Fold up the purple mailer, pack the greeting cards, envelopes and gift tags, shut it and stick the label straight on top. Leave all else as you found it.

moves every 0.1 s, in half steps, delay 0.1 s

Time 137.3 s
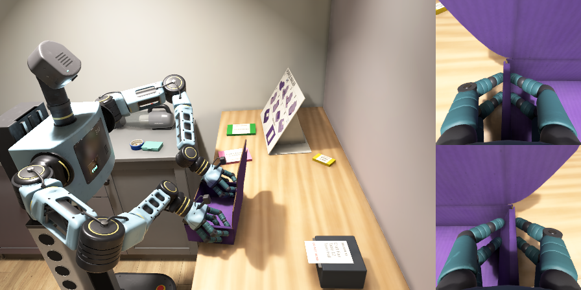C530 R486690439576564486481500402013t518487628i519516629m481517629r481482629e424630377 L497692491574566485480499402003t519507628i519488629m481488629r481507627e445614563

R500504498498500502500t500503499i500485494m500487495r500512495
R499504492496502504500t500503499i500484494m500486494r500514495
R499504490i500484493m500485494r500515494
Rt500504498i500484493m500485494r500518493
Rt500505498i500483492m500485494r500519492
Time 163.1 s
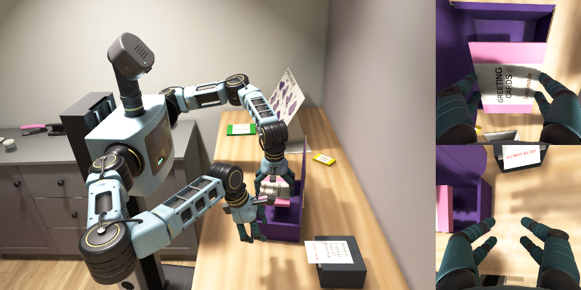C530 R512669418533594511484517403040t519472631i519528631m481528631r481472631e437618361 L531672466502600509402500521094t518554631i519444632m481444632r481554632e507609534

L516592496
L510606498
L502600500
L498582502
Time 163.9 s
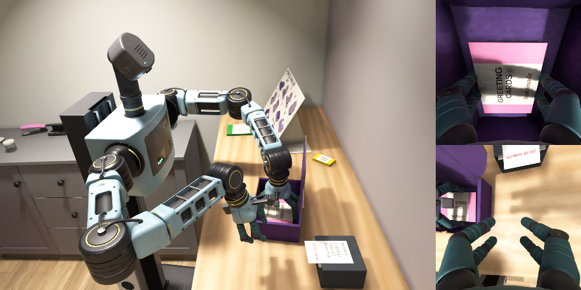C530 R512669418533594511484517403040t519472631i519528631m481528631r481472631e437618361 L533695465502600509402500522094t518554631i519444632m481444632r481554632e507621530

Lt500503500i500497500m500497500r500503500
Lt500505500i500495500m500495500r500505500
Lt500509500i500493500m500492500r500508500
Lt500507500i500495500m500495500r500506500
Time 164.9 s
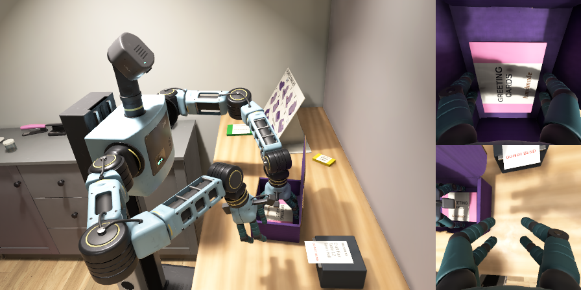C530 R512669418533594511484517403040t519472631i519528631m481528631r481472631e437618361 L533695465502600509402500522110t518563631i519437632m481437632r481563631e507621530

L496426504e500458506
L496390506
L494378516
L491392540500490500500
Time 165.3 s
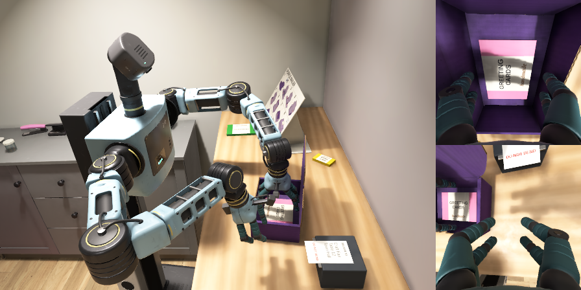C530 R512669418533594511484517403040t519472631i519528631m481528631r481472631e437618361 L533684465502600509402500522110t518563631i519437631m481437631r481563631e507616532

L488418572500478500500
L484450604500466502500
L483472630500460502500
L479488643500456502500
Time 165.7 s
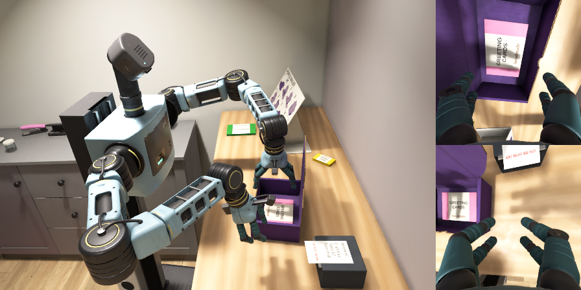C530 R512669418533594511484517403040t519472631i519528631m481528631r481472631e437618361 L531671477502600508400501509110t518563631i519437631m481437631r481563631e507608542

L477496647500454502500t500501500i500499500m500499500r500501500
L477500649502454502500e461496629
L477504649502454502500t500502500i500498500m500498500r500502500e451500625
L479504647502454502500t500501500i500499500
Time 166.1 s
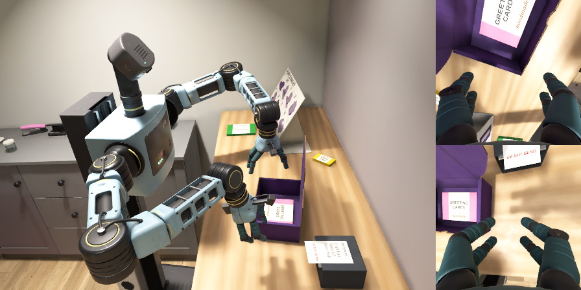C530 R512669419533594511484517403040t519472631i519528631m481528631r481472631e437618361 L528670500499600508401501484112t518564631i519436631m481436631r481564631e503606565

L477506647502454502500t500501500i500499500
L479506649502454502500i500499500
L477506649502454502500t500502499i500498499m500499499r500501500
L477506649502454500500
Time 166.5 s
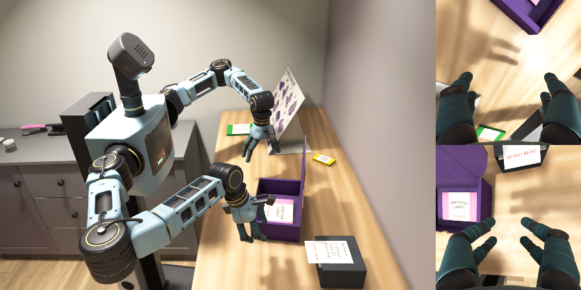C530 R512669419533594511484517403040t519472631i519528631m481528631r481472631e437618361 L525670524497600507409500459112t518566631i519434631m481434631r481566631e492608585

L477506647502454500500t500502499i500498499m500498499r500502499
L477506647502454500500
L477506647502454502500t500501499i500498499m500498499r500502499
L477506647502454502500
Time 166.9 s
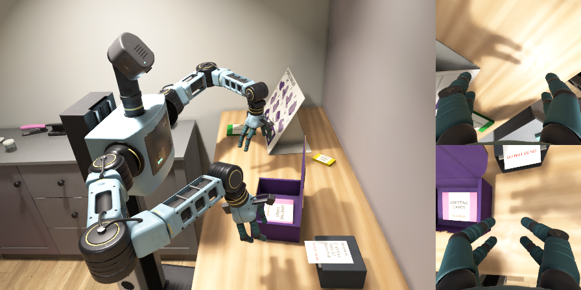C530 R512669419533594511484517403040t519472631i519528631m481528631r481472631e437618361 L522671548495600506422500437112t518568630i519432630m481433630r481567630e476614601

L479506649502454502500t500502499i500498499m500498499r500502499
L477508649502456502500
L477506649502454500500t500502499i500498499m500498499r500502499
L477506647502454500500e422534514
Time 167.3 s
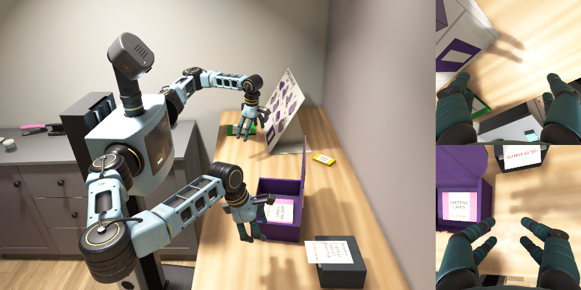C530 R512669419533594511484517403040t519472631i519528631m481528631r481472631e437618361 L519672572493600504440499420112t518569629i519431629m481431630r481569629e459620609

L477506647502454500500t500502499i500498499m500498499r500502499e432532510
L477506647502456502500e446528505
L477506647502454502500t500502499i500498499m500498499r500502499e454520503
L477506649504454502500m500498499e466516501
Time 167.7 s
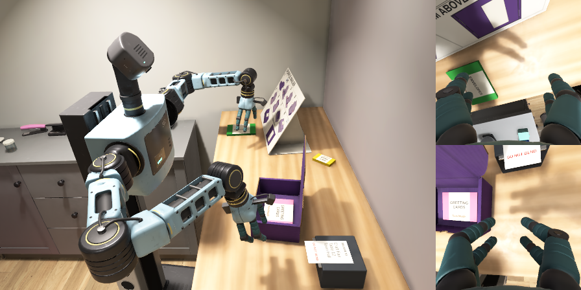C530 R512669419533594511484517403040t519472631i519528631m481528631r481472631e437618361 L516673596492600502463499407112t518571628i519429629m481429629r481571628e447626611

L477506645504456500500t500502499i500497498m500497498r500503498
L479504629504460500500
L480504606502468500500r500502499
L488502568502478500500
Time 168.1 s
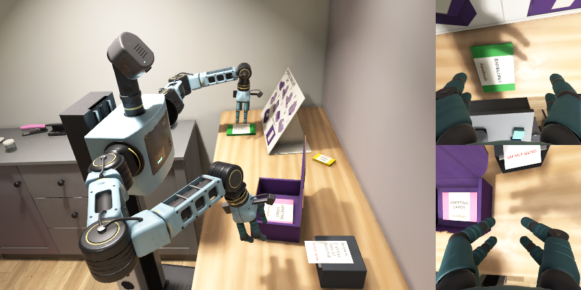C530 R512669419533594510484517403040t519472631i519528631m481528631r481472631e437618361 L513674618492600500486499401112t518573627i519427627m481427627r481573627e442628611

L493500536
hold
hold
hold
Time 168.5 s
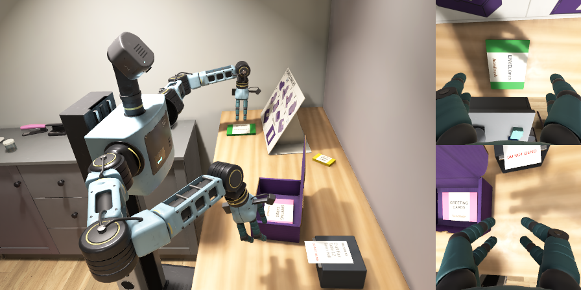C530 R512669419533594510484516403040t519472631i519528631m481528631r481472631e437618361 L512674625492600500493499400112t518573627i519426627m481426627r481574627e441628611

hold
hold
hold
L496498496
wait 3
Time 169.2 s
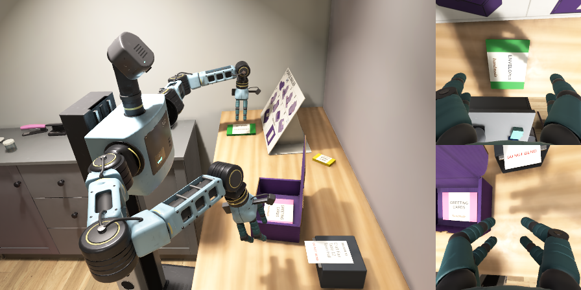C530 R512669419533594510484516403040t519472631i519528631m481528631r481472631e437618361 L512674625492600500493500400112t518573627i519426627m481426627r481574627e441628611

hold
L496528498
L492560500t500496503i500505503m500504503r500495503
L490590500t500496502i500506503m500506503r500493503e490512498
L490600500i500504502m500504502r500496502
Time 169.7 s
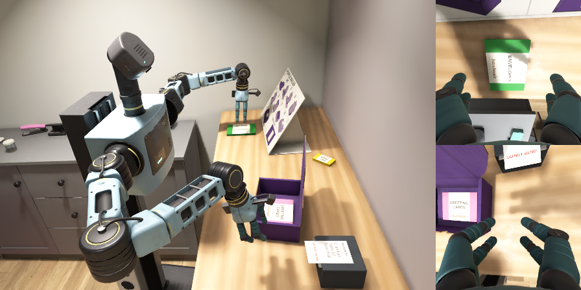C530 R512669419533594510484516403040t519472631i519528631m481528631r481472631e437618361 L511678625491600500493500400112t518573627i519427627m481427627r481573627e441628611

L492594500
L494576500
L496546500
hold
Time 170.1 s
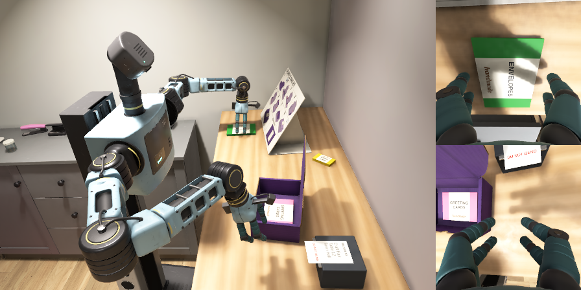C530 R512669419533594510484516403040t519472631i519528631m481528631r481472631e437617361 L510694625491600500493500400112t518569629i519431629m481431629r481569629e441629611

L496506498
hold
L498498498
Lt500496502i500505502m500504502r500495502
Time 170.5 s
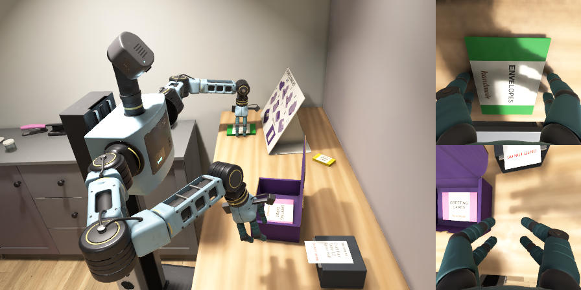C530 R512669419533594510484516403040t519472631i519528631m481528631r481472631e437617361 L510697625491600500493500400112t518569629i519431629m481431629r481569629e440629611

Lt500490502i500511502m500510502r500489502
Lt500490502m500510502
Li500507501m500509501r500493501
Lt500495500i500500501m500505500r500495500
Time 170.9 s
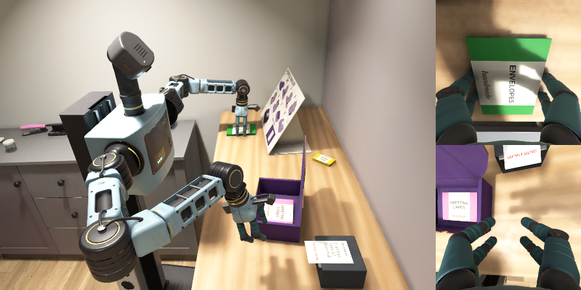C530 R512669419533594510484516403040t519472631i519528631m481528631r481472631e437617361 L510697625492600500493500400105t518560631i519439631m481439631r481560631e440629611

Lt500498501i500504501m500503501r500496501
Lt500493502i500514503m500511503r500488503
Lt500488502i500524503m500521504r500480503
Lt500485502i500525503m500524503r500477503
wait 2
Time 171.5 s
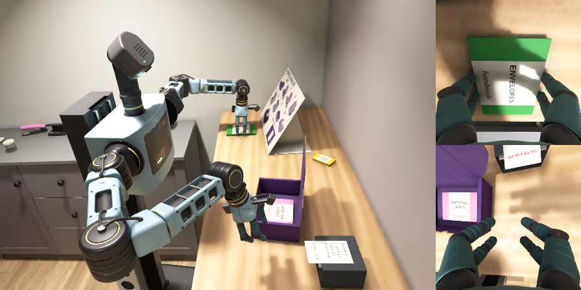C530 R512669419533594510484516403040t519472631i519528631m481528631r481472631e437617361 L510697625492600500493500400100t518558631i519442632m481442632r481557632e440629611

L498470498
L498440498
L498406494e492502500
L498388486500502500500e496502500
L503398460500510500500e502502500
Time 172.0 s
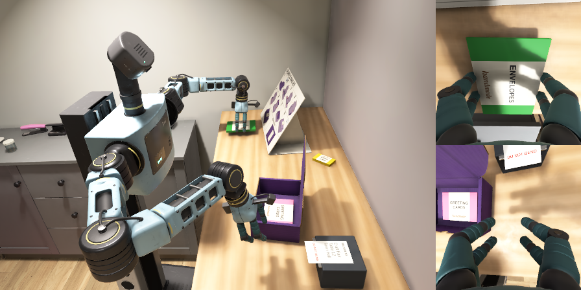C530 R512669419533594510484516403040t519472631i519528631m481528631r481472631e437617361 L510689625492600500493500400099t518558631i519442632m481442632r481557632e439629611

L506420432502522502500
L512452398502532502500
L513476374500540502500
L515490360500544500500
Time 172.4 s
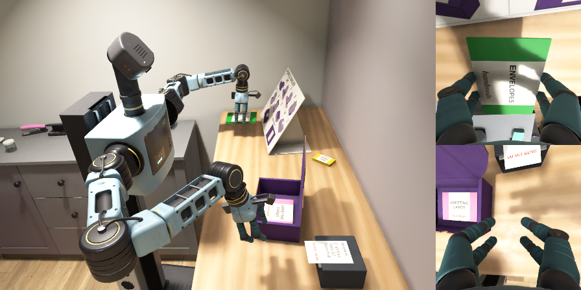C530 R512669419533594510484516403040t519472631i519528631m481528631r481472631e437618361 L511675616492600502484501401099t518558631i519442632m481442632r481557632e440629611

L515496354498546500500
L515496352498546500500
L515496352498546502500
L515496352498546502500
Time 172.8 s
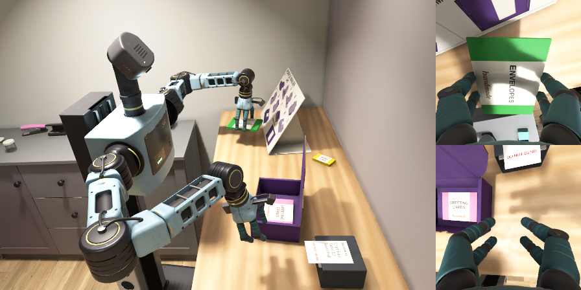C530 R512669419533594510484516403040t519472631i519528631m481528631r481472631e437618361 L515674593493600505460501409099t518558631i519442632m481442632r481557632e445626611

L515498352498546500500
L515498352498546500500
L515498352498546500500
L513498352498544500500e605458456
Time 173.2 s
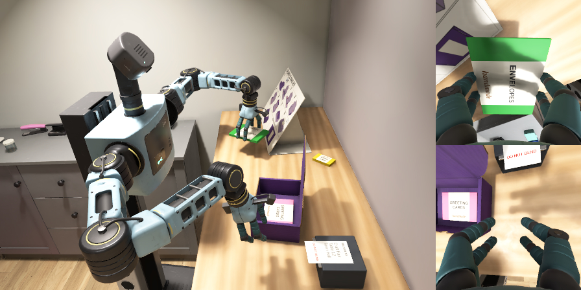C530 R512669419533594510484516403040t519472631i519528631m481528631r481472631e437618361 L518673569494600507437501422099t518558631i519442632m481442632r481557632e458621609

L515498350498546500500e609454446
L515496352498544500500e609452434
L515496354498546500500e606456422
L515496354498546500500e604464408
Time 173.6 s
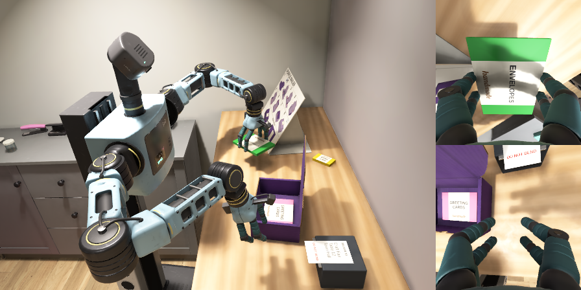C530 R512669419533594510484516403040t519472631i519528631m481528631r481472631e437618361 L521673545495600508420501440099t518558631i519442632m481442632r481557632e476614601

L513498352498546500500e598468398
L515498352498546500500e590474390
L515498352498546500500e581482382
L515496352498546500500e571486376
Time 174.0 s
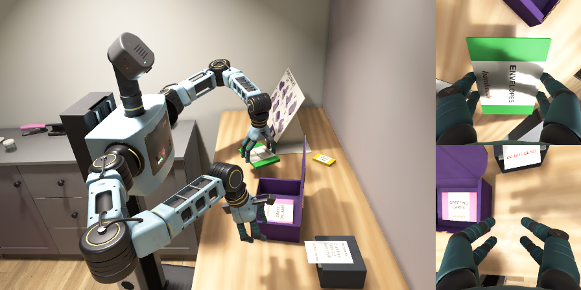C530 R512669419533594510484516403040t519472631i519528631m481528631r481472631e437618361 L523673521497599510407500463099t518558631i519442632m481442632r481557632e492608585

L513498352496546500500e561494371
L515498352496546500500e549496369
L515498354498546498500
L515496354498546498500
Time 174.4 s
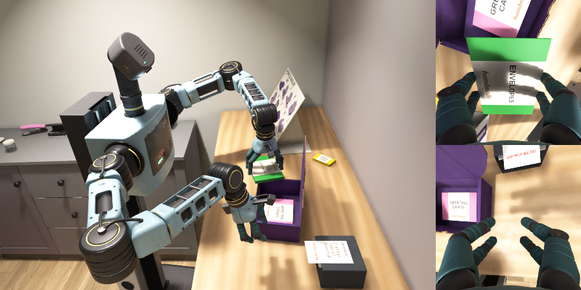C530 R512669419533594510484516403040t519472631i519528631m481528631r481472631e437618361 L526672497498600510401500488099t518558631i519442632m481442632r481557632e503606564

L513498356498544498500
L511498372498540500500
L508498396498532498500
L504498434498522498500
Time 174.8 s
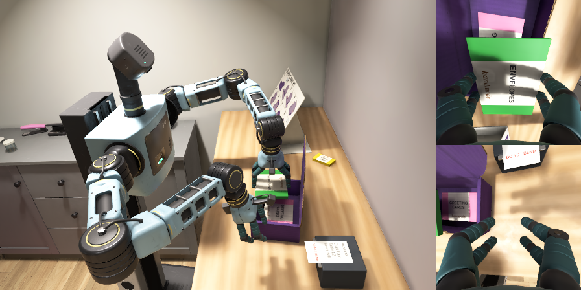C530 R512669418533594510484516403040t519472631i519528631m481528631r481472631e437618361 L529672474501600510401499513099t518558631i519442632m481442632r481557632e507607542

L501498466
hold
hold
hold
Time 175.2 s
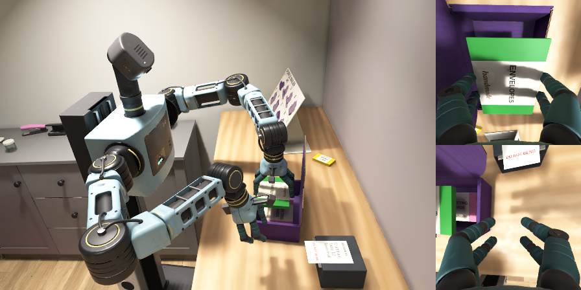C530 R512669418533594511484517403040t519472631i519528631m481528631r481472631e437618361 L530672465502600509402500522099t518558631i519442632m481442632r481557632e506608533

L498500502498500500500t500486502i500522502
hold
hold
L510524500
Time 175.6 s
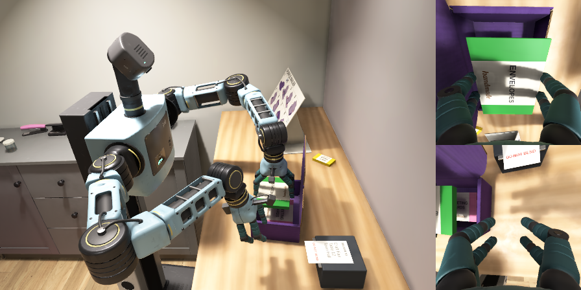C530 R512669418533594511484517403040t519472631i519528631m481528631r481472631e437618361 L530672465502600509402500522099t518558631i519442632m481442632r481557632e507609534

L518550498
L518580498
L512594500
L504588502
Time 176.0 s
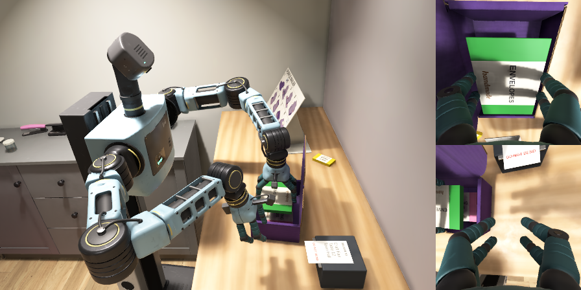C530 R512669418533594511484517403040t519472631i519528631m481528631r481472631e437618361 L532679465502600509402500522099t518558631i519442631m481442632r481557632e507612532

L500572504
L498544504
Lt500489502i500516502m500517502r500484502
Lt500496501i500505501m500506501r500495501
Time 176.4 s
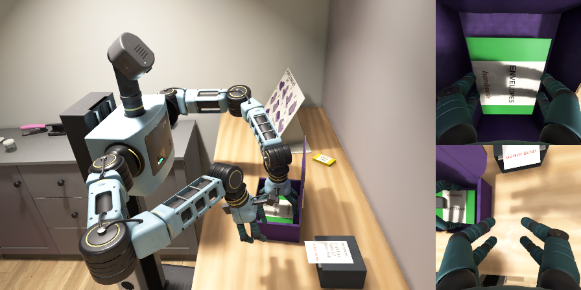C530 R512669418533594511484517403040t519472631i519528631m481528631r481472631e437618361 L533692465502600509402500522099t518558631i519442631m481442632r481557632e507619530

Lt500501500i500499500m500499500r500501500
Lt500503500i500497500m500497500r500503500
L498498502t500504500i500497500m500497500r500504500
Li500498501m500498501
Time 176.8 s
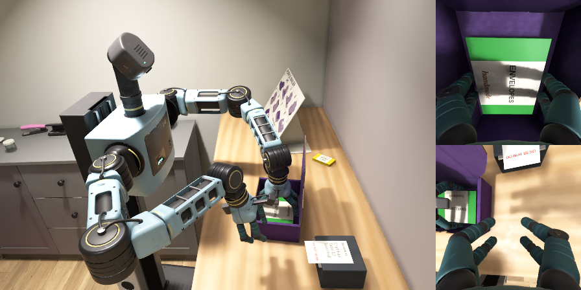C530 R512669418533594511484517403040t519472631i519528631m481528631r481472631e437618361 L533693465502600508402500522105t518560631i519439631m481439631r481560631e507619530

Lt500502500
Lt500501500i500499500m500499500r500501500
Lt500501500r500501500
Lr500501500
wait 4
L498500506
hold
hold
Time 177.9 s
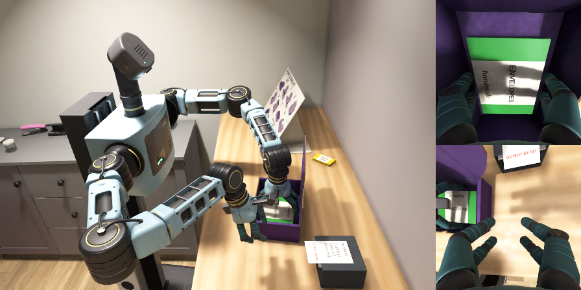C530 R512669418533594511484517403040t519472631i519528631m481528631r481472631e437618361 L533692465502600508402500522111t518564631i519437631m481437631r481564631e507619530

hold
hold
L498464502
L496428504
L494396510
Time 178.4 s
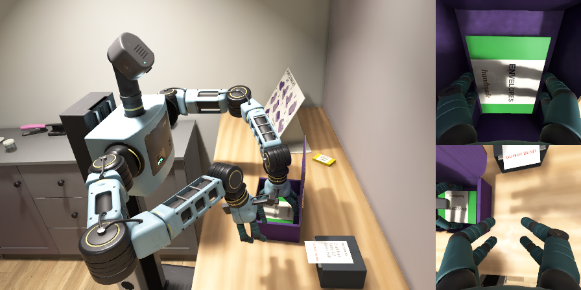C530 R512669418533594511484517403040t519472631i519528631m481528631r481472631e437618361 L533692465502600508402500522111t518564631i519437631m481437631r481564631e507619531

L491388522
L489406552e497444554
L488432584e498456582
L487460614e494470608
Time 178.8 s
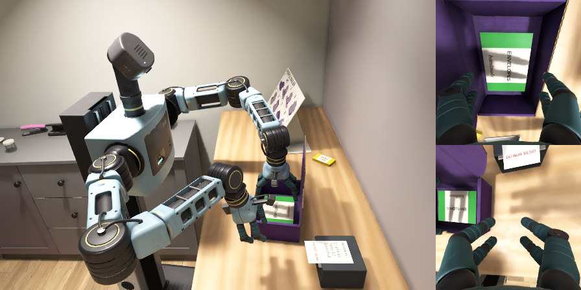C530 R512669418533594511484517403040t519472631i519528631m481528631r481472631e437618361 L532675468503600508403501522111t518564631i519437631m481437631r481564631e507610536

L491480634e489484620
L503492642
L519498642
L535502637502498502500
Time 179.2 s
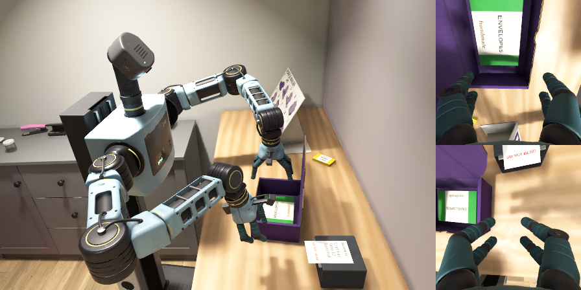C530 R512669419533594511484517403040t519472631i519528631m481528631r481472631e437618361 L531670487503600508403501522111t518564631i519437631m481437631r481564631e505606556

L547504629502492500500
L548504607498466498500
L548502583494440496500
L543500561490420494500
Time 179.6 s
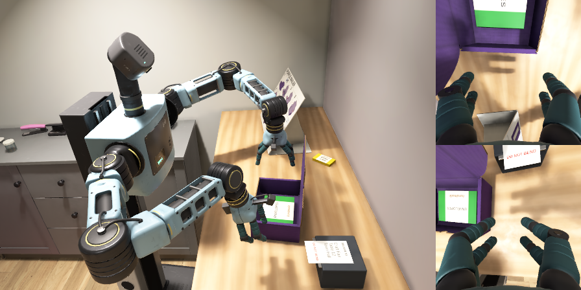C530 R512669419533594511484517403040t519472631i519528631m481528631r481472631e437618361 L538670508502600507401501517111t518564631i519437631m481437631r481564631e501608571

L545498549488410492500e487504526
L545496545488408492500e487500522
L547496543488408490500e488498518
L545496545488408490500
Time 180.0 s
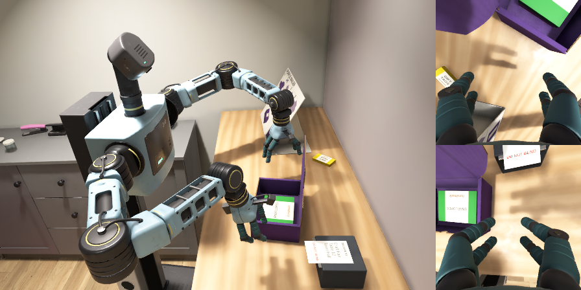C530 R512669419533594511484517403040t519472631i519528631m481528631r481472631e437618361 L546670517503600502405504469111t518564631i519437631m481437631r481564631e498609577

L547496543488408490500
L545498543488408492500
L547498541488408492500
L549498539490408490500
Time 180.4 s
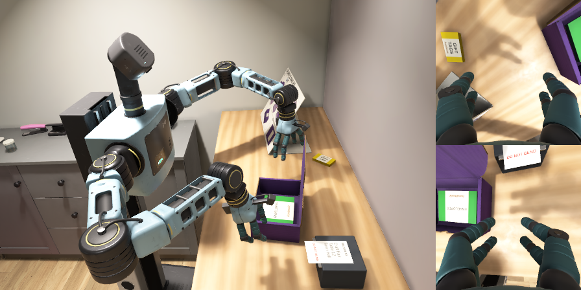C530 R512669419533594511484517403040t519472631i519528631m481528631r481472631e437618361 L554670524508600498434504425111t518564631i519437631m481437631r481564631e496609580

L555498537492408486500
L563500535495410478500
L573502534501412472500e513494478
L581504530507414468500e521492462
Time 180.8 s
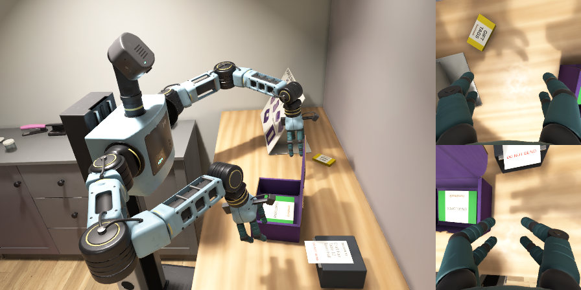C530 R512669419533594510484517403040t519472631i519528631m481528631r481472631e437618361 L563670531516599499481502402111t518564631i519437631m481437631r481564631e496610580

L585506528509414466500
L589506526511414464500
L589506524511414464500t500499500i500502500m500501500r500499500
L585506522511420466500i500501500
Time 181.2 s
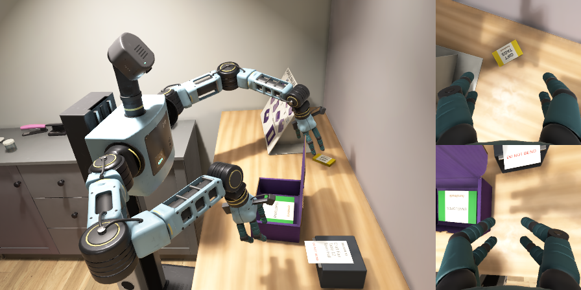C530 R512669419533594510484516403040t519472631i519528631m481528631r481472631e437618361 L578671536529595514531505405111t518564631i519437631m481437631r481564631e500609573

L574506520509428468500
L550502513507450478500i500499500
L524500507506474486500m500499500
hold
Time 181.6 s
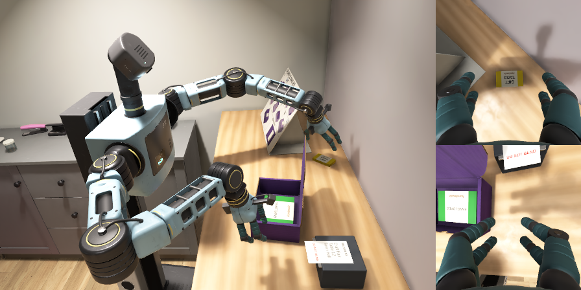C530 R512669419533594510484516403040t519472631i519528631m481528631r481472631e437618361 L591672540535588533568501426109t518563631i519438631m481438631r481562631e505612560

hold
hold
hold
hold
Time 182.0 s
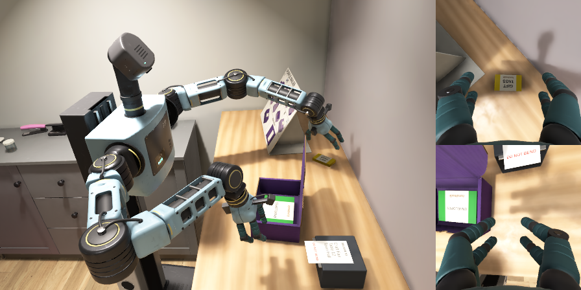C530 R512669419533594511484517403040t519472631i519528631m481528631r481472631e437618361 L592672540536586535570500429110t518563631i519437631m481437631r481562631e506612558

hold
L498500498
hold
hold
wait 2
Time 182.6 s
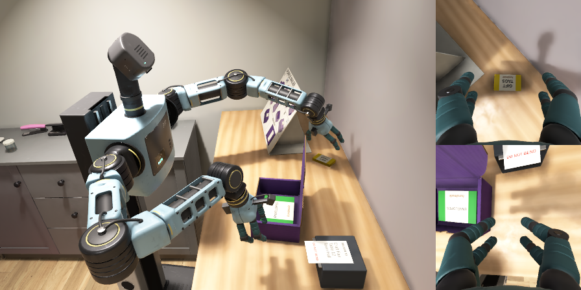C530 R512669419533594511484517403040t519472631i519528631m481528631r481472631e437618361 L592672540536586535570500429110t518563631i519437631m481437631r481562631e506612558

L504526510
L514556518500502500500t500495500i500505500m500504500r500496500
L521586526
L521600526m500504500r500496500
L514594518500502500500t500499500i500502500
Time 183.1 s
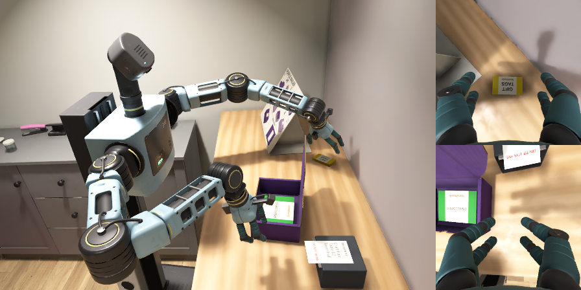C530 R512669419533594511484517403040t519472631i519528631m481528631r481472631e437618361 L594679542536587535570500429102t518559631i519440631m481439631r481560631e507616556

L506578510t500495501i500509502m500509502r500491502
L500550504t500498501i500503501m500503501r500498501
L496526502t500494501i500509502m500508502r500492502
L496510502t500492499i500506499m500506499r500494499
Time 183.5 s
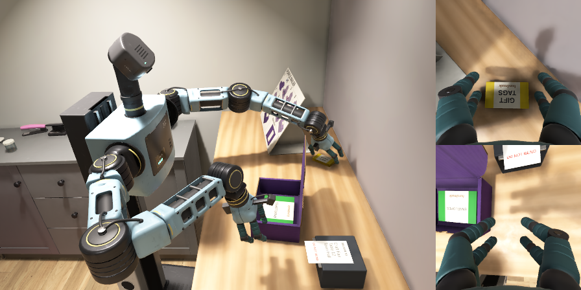C530 R512669419533594511484517403040t519472631i519528631m481528631r481472631e437618361 L596693544535587535569501428093t518555632i519446632m481445633r481554633e508625552

Lt500492499i500507499m500507499r500493499
L498504502t500492499i500506498m500506498r500494498
Lt500497500i500508499m500508499r500492499
Lt500496499i500503499m500497499r500503499
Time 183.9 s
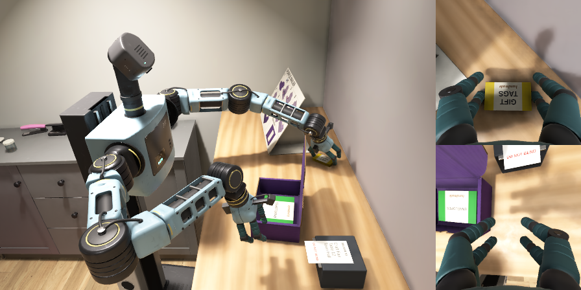C530 R512669419533594511484517403040t519472631i519528631m481528631r481472631e437618361 L596695544536587535569500428077t518546631i519453632m481451632r481548632e507626552

L496500500t500496500i500504500
Lt500497500i500504500m500506500r500495500
Lt500492500i500513499m500517500r500484500
Lt500487499i500521498m500525499r500475499
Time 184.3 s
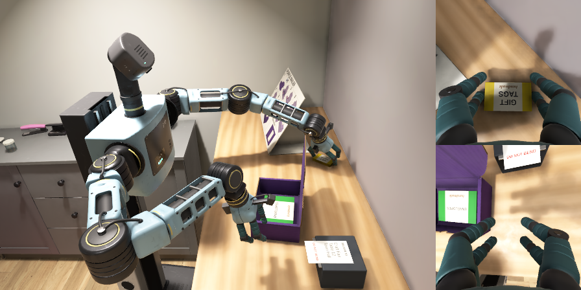C530 R512669419533594511484517403040t519472631i519528631m481528631r481472631e437618361 L596695544536587535569500428068t519542631i519458631m481450631r481549631e507626551

Li500519497m500524498r500475498
L496496502t500505500i500493500m500506500r500493500
L496474502i500486501m500507500r500492500
L496444502m500508500r500490500
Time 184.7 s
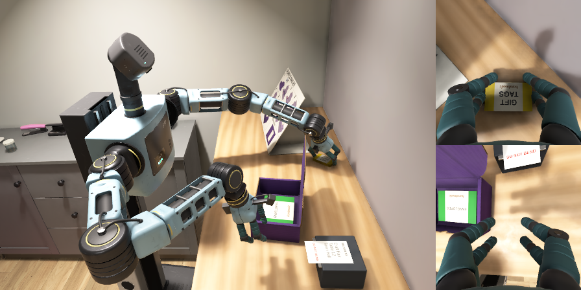C530 R512669419533594511484517403040t519472631i519528631m481528631r481472631e437618361 L596695544536587535569500428040t519532630i519475629m481454631r481547631e507626551

L494408500t500503500m500510500r500489500
L486386498500502500500m500511500r500488500
L462392489500514500500m500513500r500486500
L434416482500530500500m500514499r500485499e466430591
